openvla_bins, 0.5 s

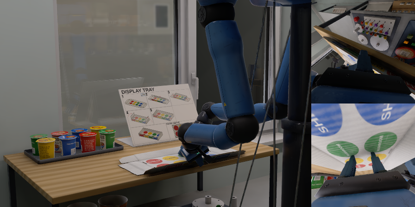R 128 220 1917, -50 85 -19, 53 13 -84, 46. L 177 236 1791, 27 58 77, -84 53 -10, 0. Base. Camera 1357, -2 -99 -16

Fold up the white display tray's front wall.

128 128 128 128 128 128 125 116 112 143 80 134 98 0 128 128 128
